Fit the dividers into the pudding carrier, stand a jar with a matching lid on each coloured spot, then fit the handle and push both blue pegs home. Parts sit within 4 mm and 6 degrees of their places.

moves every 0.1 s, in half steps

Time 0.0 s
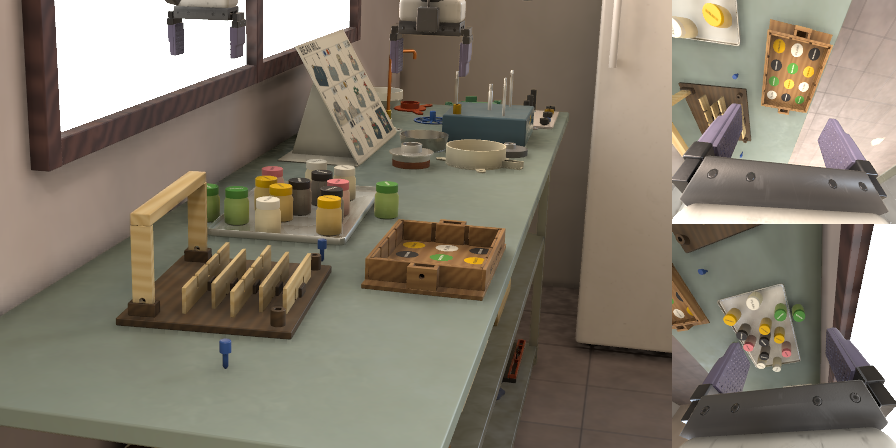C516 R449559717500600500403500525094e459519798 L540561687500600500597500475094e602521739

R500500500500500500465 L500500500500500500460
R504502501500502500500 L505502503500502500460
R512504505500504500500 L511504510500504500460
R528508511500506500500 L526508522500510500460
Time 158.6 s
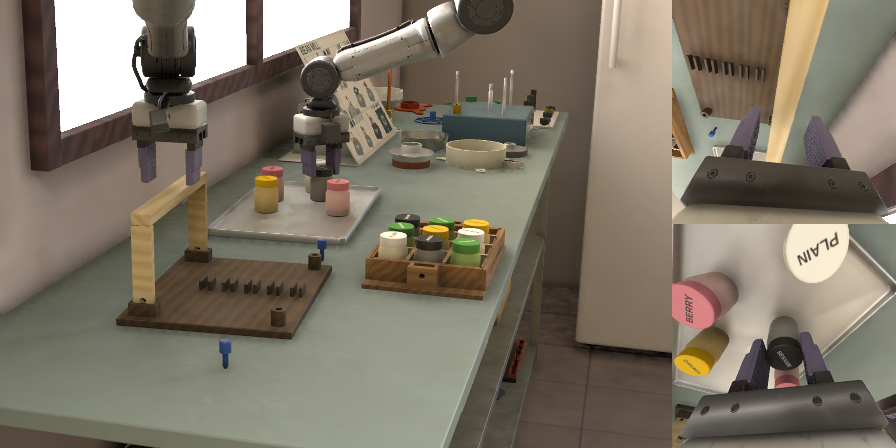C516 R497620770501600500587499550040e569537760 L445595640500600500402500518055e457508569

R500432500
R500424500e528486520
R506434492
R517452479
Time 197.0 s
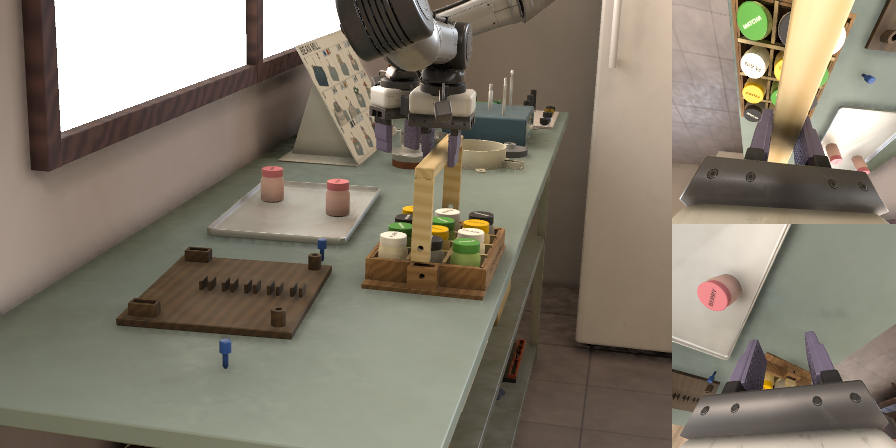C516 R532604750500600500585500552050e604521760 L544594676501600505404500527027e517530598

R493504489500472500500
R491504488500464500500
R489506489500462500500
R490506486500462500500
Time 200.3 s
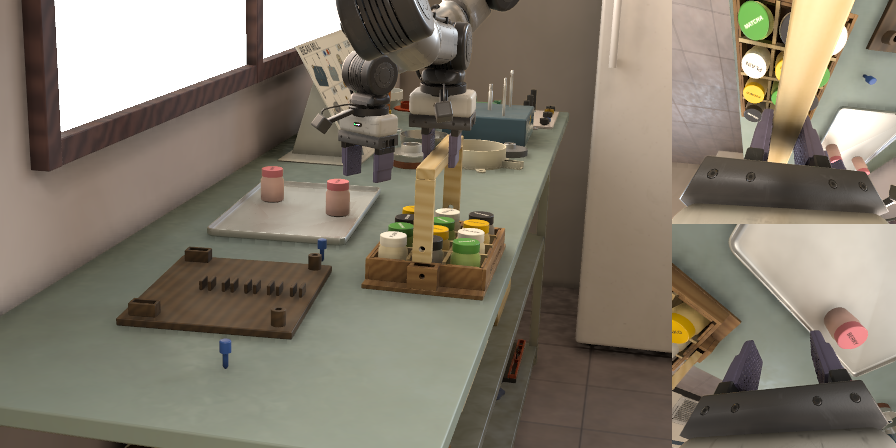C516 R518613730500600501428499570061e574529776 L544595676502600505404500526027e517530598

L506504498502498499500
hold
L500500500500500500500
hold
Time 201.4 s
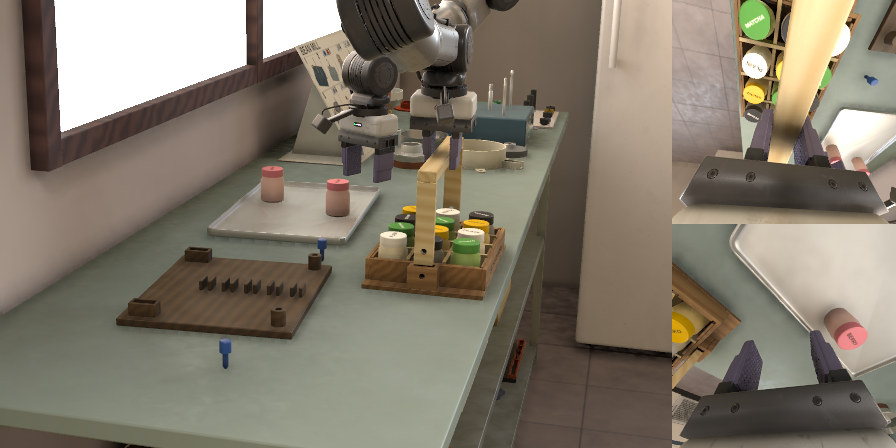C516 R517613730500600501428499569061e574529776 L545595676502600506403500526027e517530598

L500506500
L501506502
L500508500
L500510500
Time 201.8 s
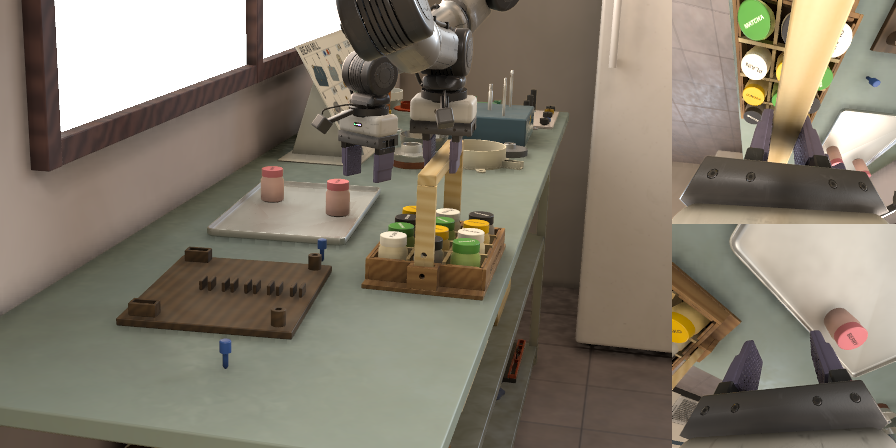C516 R518613730500600501428499569061e574529776 L545597676502600506403500526027e517530599

L500512500
L500510500
L500510500
L500512500
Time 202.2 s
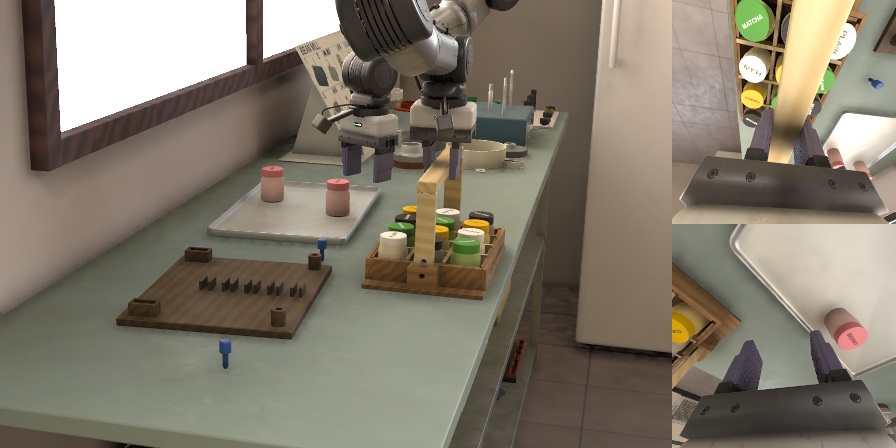C516 R518613730500600501428499569061e574529776 L545599676502600506403500526027e517530599

L500512500
L500510500
L500510500
L500512500
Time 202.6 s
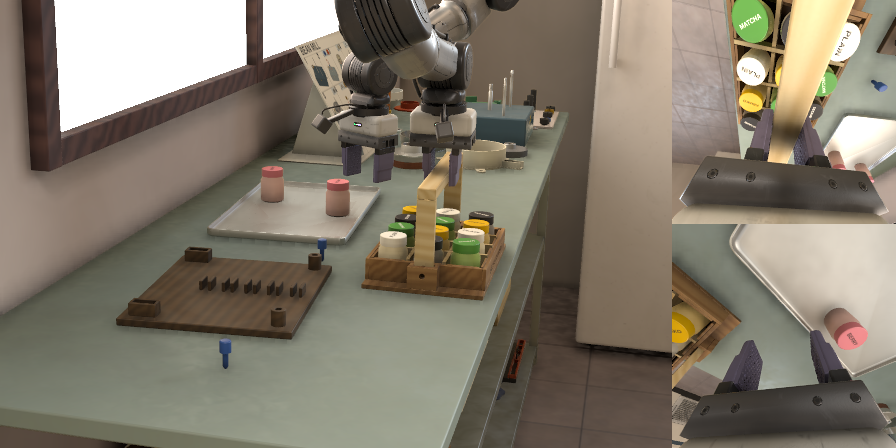C516 R518613730500600501428499569061e574529776 L545602676502600506403500526027e517531600

L500512500
L500510500
L500510500
L500510500
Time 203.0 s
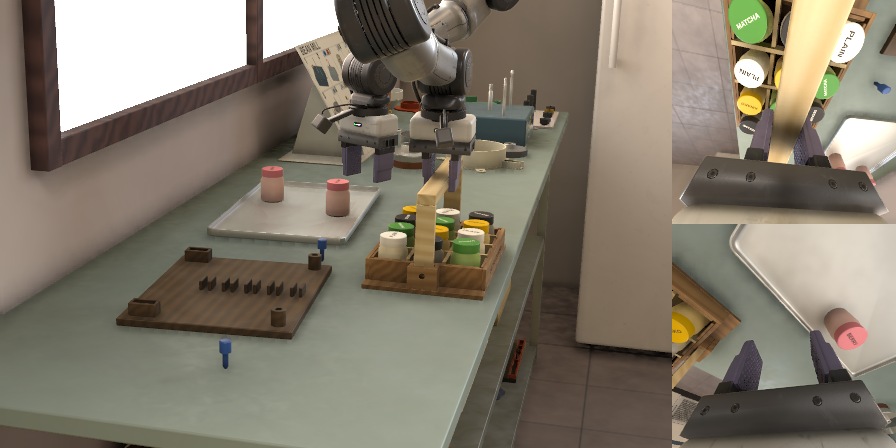C516 R518613730500600501428499569061e574529776 L545604676502600505403500526027e517531601

L500508500
L499500498500500500500
hold
hold
hold
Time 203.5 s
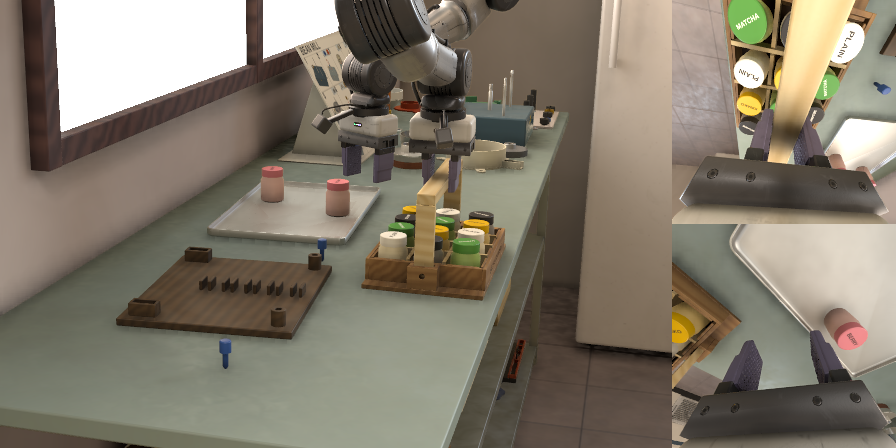C516 R517613730500600501428499569061e574529776 L545604676502600505403500526027e517531601

hold
hold
L500500500502500499518
hold
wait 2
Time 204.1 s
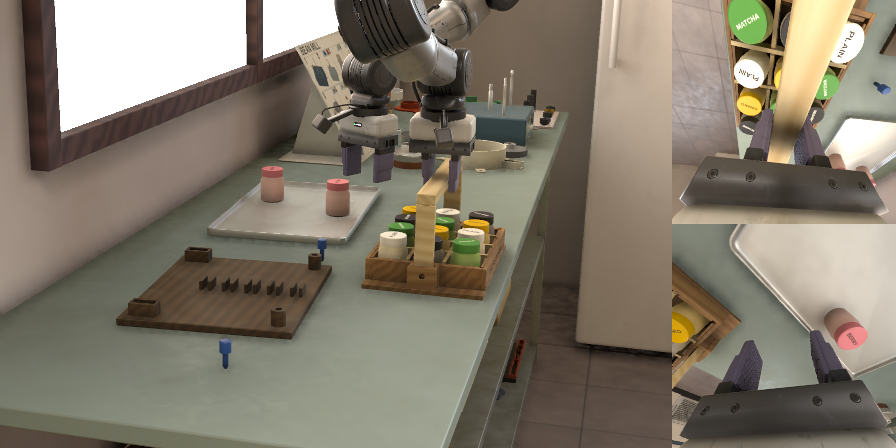C516 R518613730500600501428499569061e574529776 L545604676502600505403500526032e517531601

hold
hold
R500500500500500500474 L500498500
R498500494501506498500 L500488500
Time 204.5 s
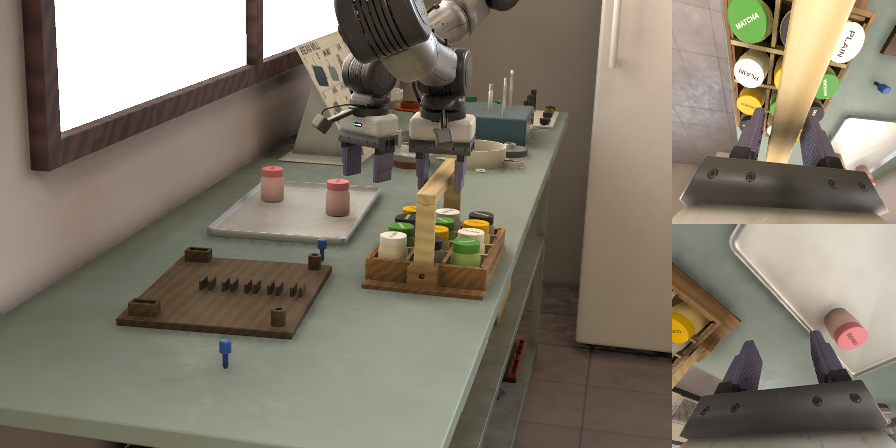C516 R518613730500600501428499569061e574529776 L545604676502600506403500526045e517531601

R495500489505512495500 L500476500
R492502479508518492500 L499458498
R491502475510522489500 L500446500
R493500481506516492500e476512488 L500462500
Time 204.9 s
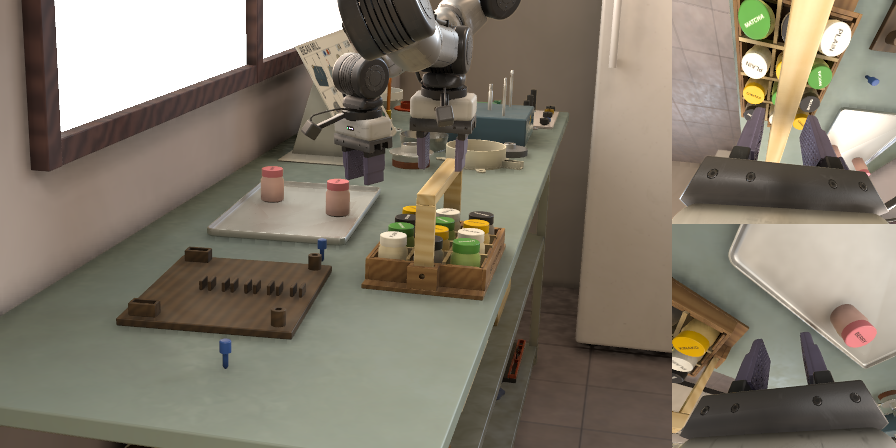C516 R516613726507600506438500578036e572533770 L545595676502600506403500526045e518530598

Re466500519 L500486500
Re464492534
R501500502500500500500e464492534
R499500496502504499500e463494526 L499496498500500500489
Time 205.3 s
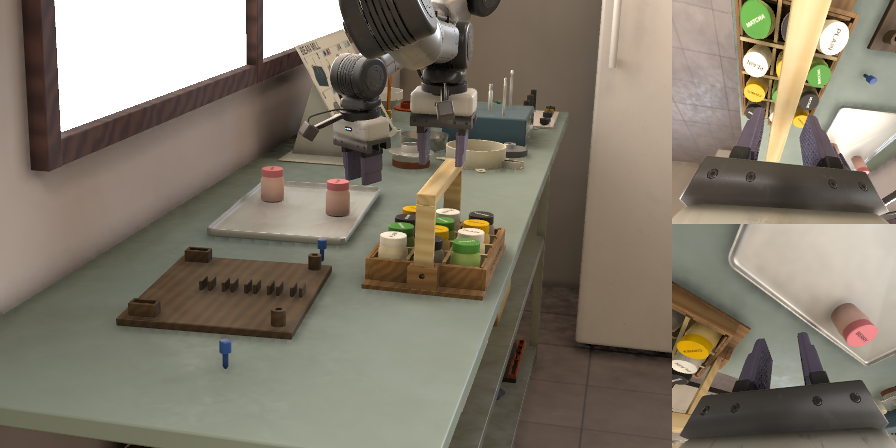C516 R516613726507600507439499579035e564532775 L545594676502600506403500526045e518529598

R496500486504514493500e470506497 L497474495498500501500
R493502475507524488500 L492456486496500501500
R491502465509528485500 L478470464492500502500
R489502468508530483500 L460496444486500504500
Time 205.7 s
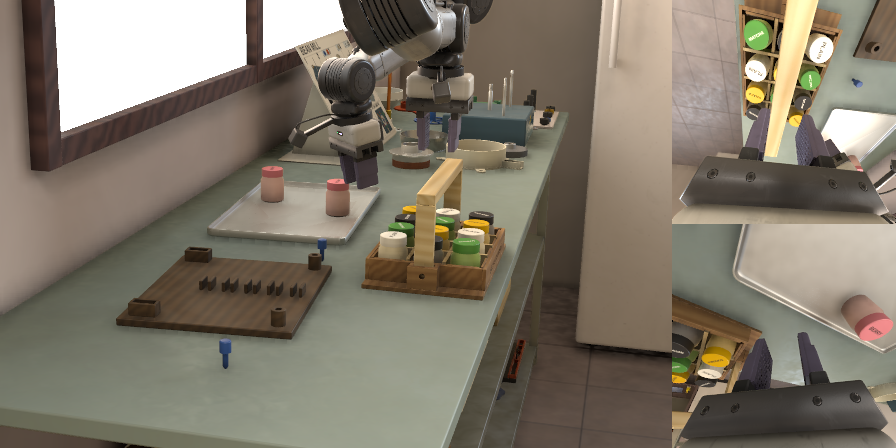C516 R515614721516598510451499587035e559535771 L543588672501600503403500526034e518528594

R488500470508530483500 L446516427481500505500
R490500470506530484500 L441522416477500506500
R491502465506530482500 L437524409475500507500
R491502467506528482500 L436524407477500506500e453484456
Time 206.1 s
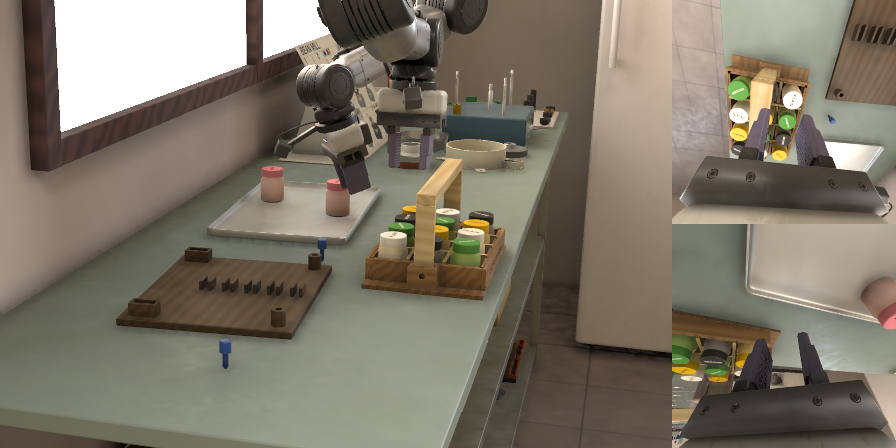C516 R512614714532594509475499597035e555539761 L529592653497599485403501526034e510525585

R489500468504528482500e469510467 L434524408477500508500e450484459
R491500467502530483500e469508469 L434524408475500509500
R489500468502530483500e474508463 L435522410475500507500
R491500465501530481500 L437522409477500506500
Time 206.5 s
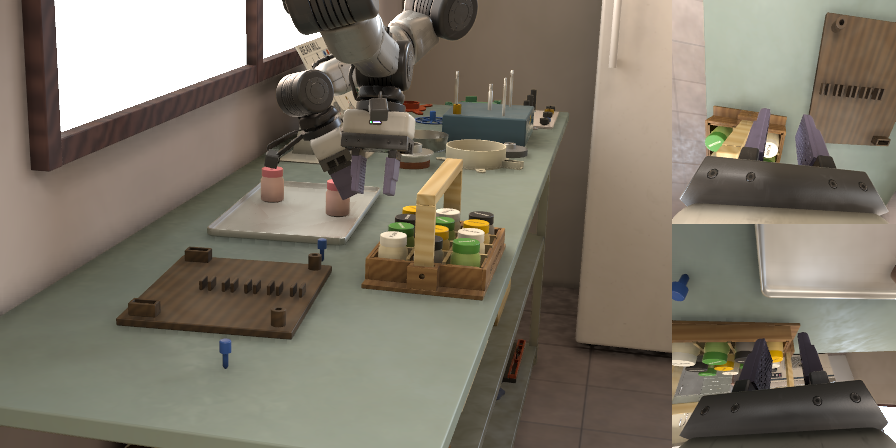C516 R511614707544590503494499600035e549541753 L517597635493595470403500526034e500521577

R488500464499530482500 L436522407477500506500
R489500466497530482500 L437522409475500507500
R491500465497528482500 L437522409475500509500
R491500465497528482500 L437522409477500508500
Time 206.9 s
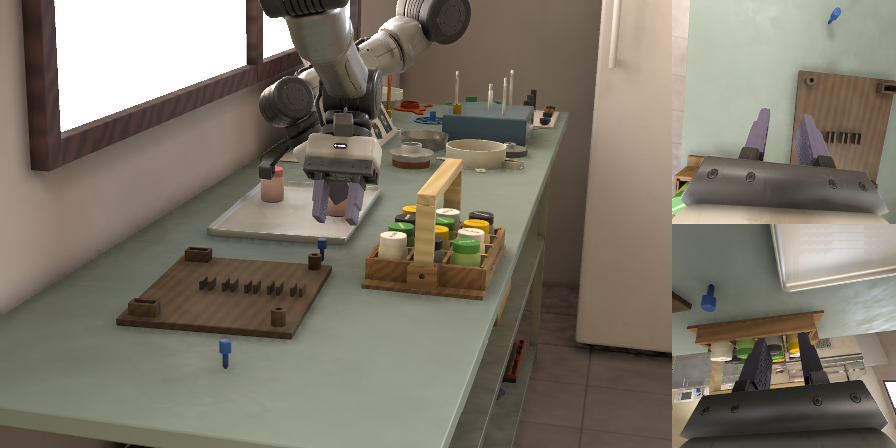C516 R508614699557582490518500598035e545542744 L502602613487587452403500525034e492516570

R488500464496530485500 L434522408477500506500
R486500464496530485500 L435520410475500507500
R487500466493530483500 L437520411475500507500
R488500464492530484500 L437520411477500506500
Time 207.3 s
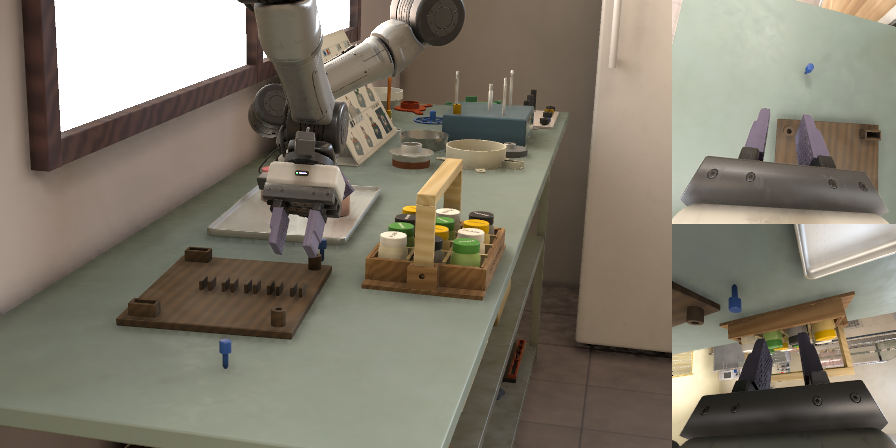C516 R506614691562574473540500592035e542542737 L488607593484576437403500525034e485513567

R488500462492528484500 L435522410477500506500
R486500462492528486500 L437520411477500506500
R484498465490530486500 L440518414477500506500
R487502466490530486500 L443520424479500506500
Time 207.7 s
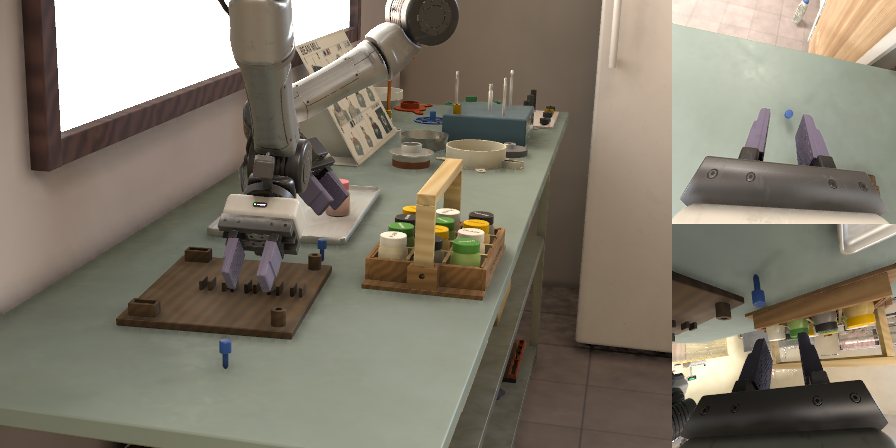C516 R503614684563565457557500582035e539542731 L476611576481565426403500525034e480512566

R487512468491526488500 L457526441485500504500
R490520472491522490500 L473532462491500504500
R494522485 L489532482
R498520499499504498500 L497526497498502501500
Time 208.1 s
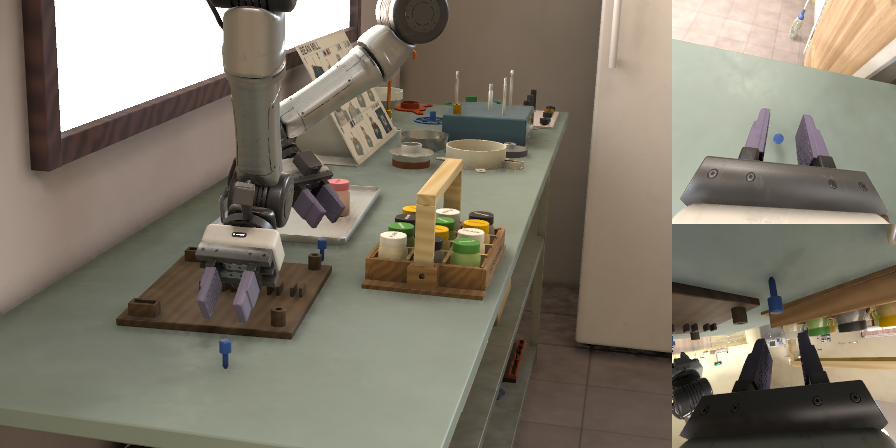C516 R501618678560558444569500573035e534541726 L469618566479558421403500525034e479516570

L499514502
L501504502
R502500499
hold
hold
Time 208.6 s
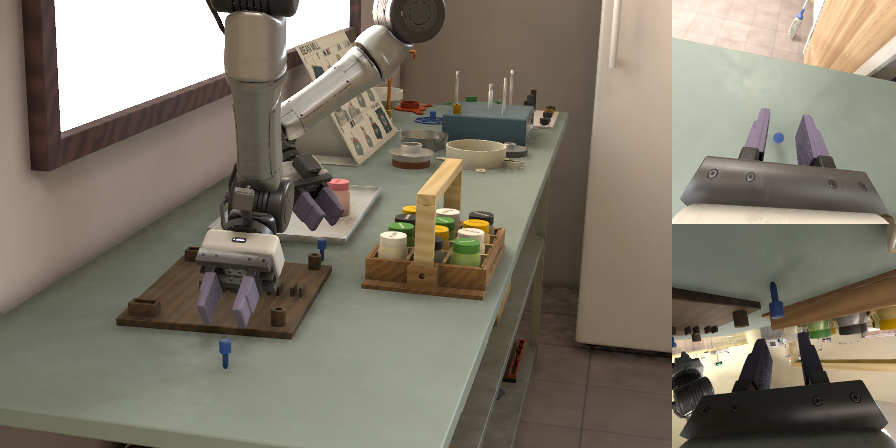C516 R501619678559558444569500573035e533540726 L469619566479557421403500526034e480517572

hold
Re496500516
Re491500527
Re487500530
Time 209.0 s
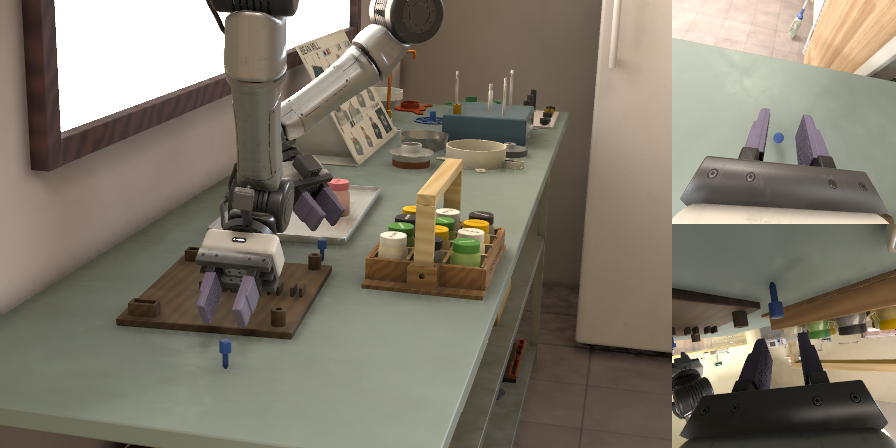C516 R501619678559558444569499573035e532541729 L469619567479557421403500526034e480517571

Re487500528
R500504500 L502502499
R500508500e487498507 L502508499
R499514498 L501514498
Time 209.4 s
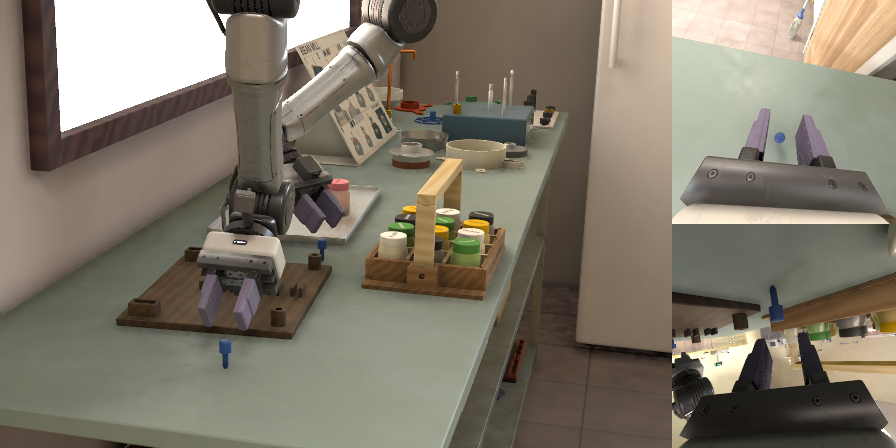C516 R501620678560558444569499573035e530540732 L470620566479557421403500526034e480517572

R500520500 L499520498
R500524500 L500524500
R501526502 L500524500
R500522500 L500520500
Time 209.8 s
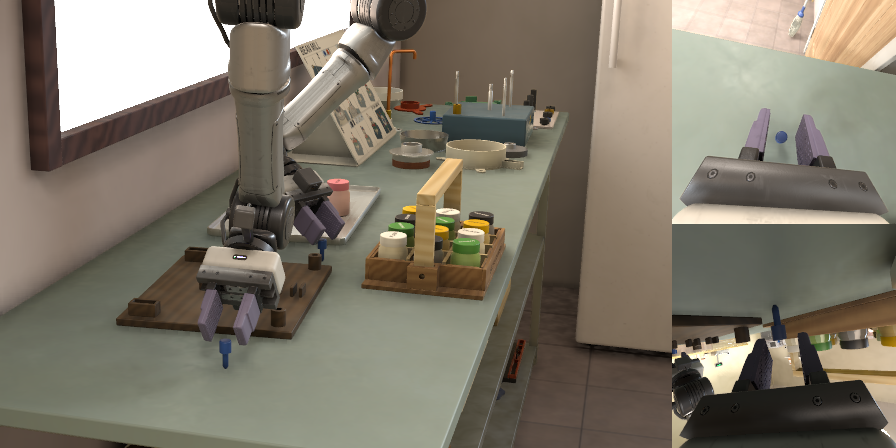C516 R501625679560558444569499573035e525539729 L470625566479557421403500526034e481521575

R500514500 L500514500
R500506500 L500508500
hold
hold
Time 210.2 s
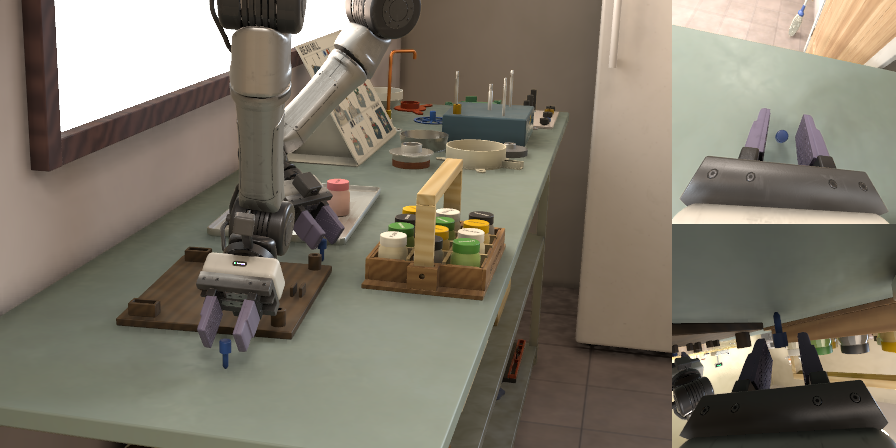C516 R501626679559558444569500573035e522538727 L469626566479557421403500526034e481522577

R502500499500500500466 L500500500500498500466
hold
R500500500
hold
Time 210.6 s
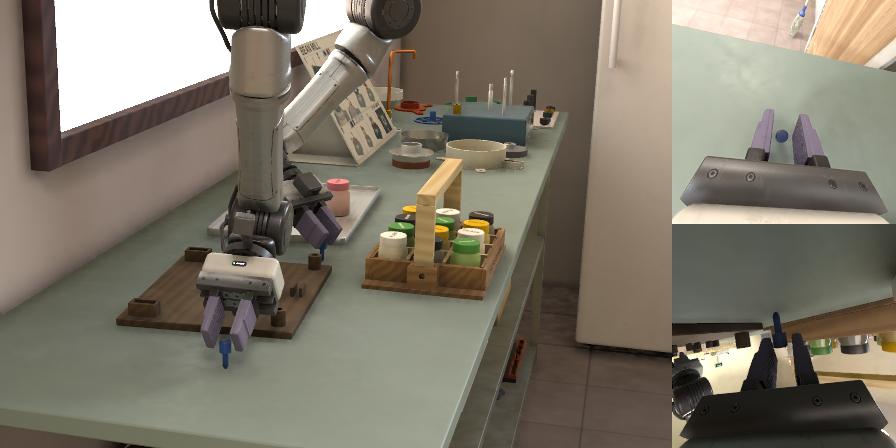C516 R501627679560558444569499573022e522538728 L470626566479557421403500525026e481522577

hold
hold
hold
R500492500 L500496500
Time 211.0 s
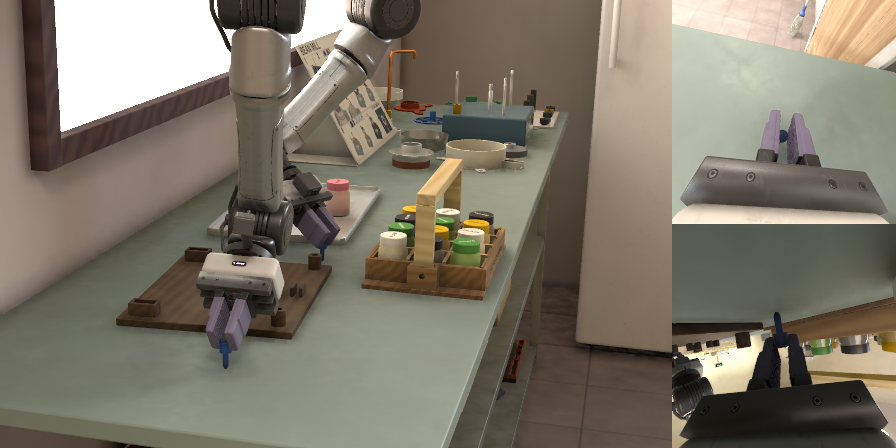C516 R501626678559558444569499573014e522538727 L470626566479557421403500525013e481522577

R500482500 L500490500
R502466501501498502500 L502480499
R503450505501496502500 L500470500
R508458521506488507500 L502464501502500499500
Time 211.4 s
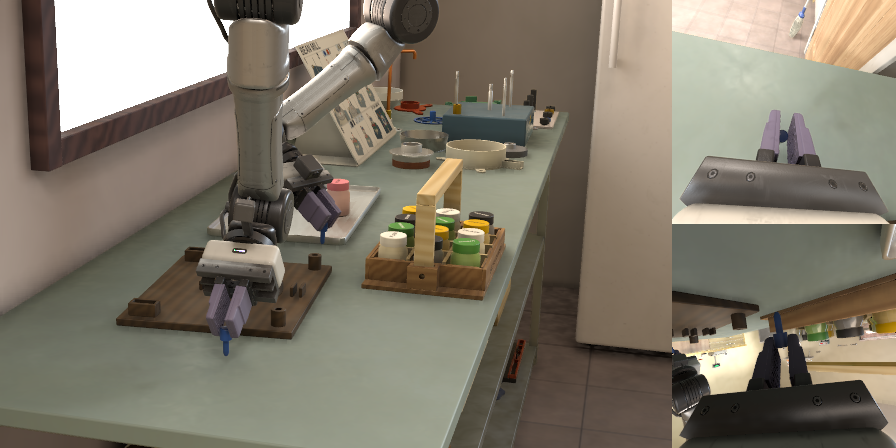C516 R502618679560559446567500574014e530541733 L470621566479557421403500525013e481519574

R512478536511478511500 L505462505504500499500
R517496547512472515500 L513472511510500497500
R516506552513470517500 L524486519515500496500
R516510552511470520500 L530500527521500494500e496484485
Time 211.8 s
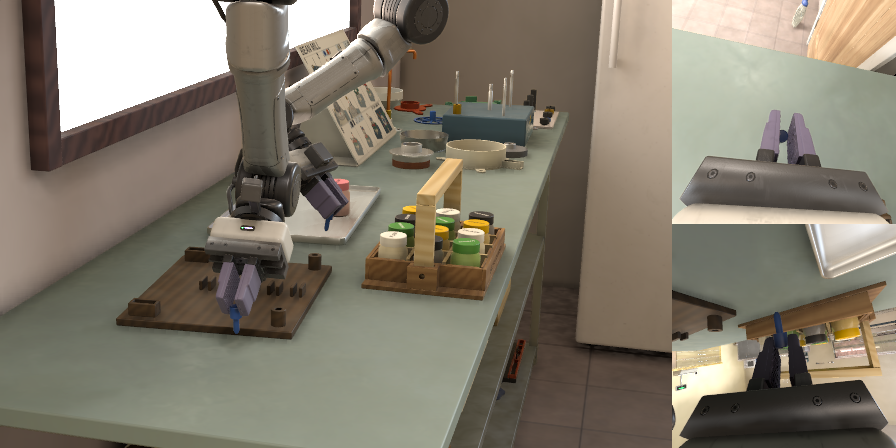C516 R505618690561571465550500586014e535541741 L473616570481565426403500525013e480514568

R515510550511470520500 L533508531523500494500
R515510550509468520500 L533512533525500493500
R513510550509468520500 L537512532525500491500
R513510550508470521500 L537512532525500491500
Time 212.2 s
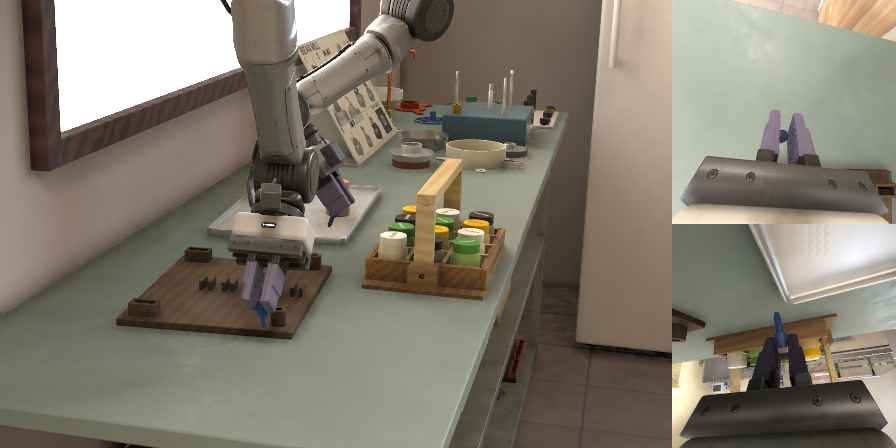C516 R507619699556581481532500595014e538541749 L480618576484577438403500525013e481511566

R513508548506470521500e514492546 L535510532525500493500
R514508546504470522500 L535510532527500493500
R514510544504470524500 L535510532527500493500
R517510541502470524500 L535510532525500493500
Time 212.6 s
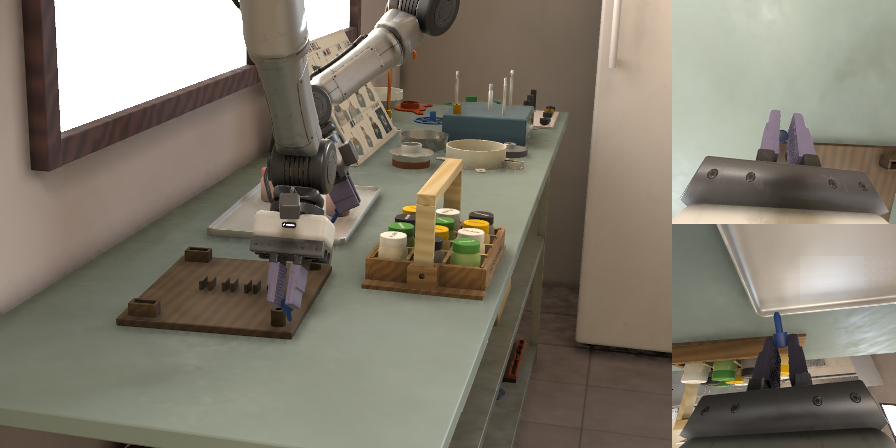C516 R511622710542591497507500600014e542539759 L488621583489589456403500525013e482510564

R519508540502470522500 L536510534525500493500
R520508538500470523500 L536510534525500493500
R521508534498470523500 L535510532525500493500
R525508531497470521500 L536510534525500493500
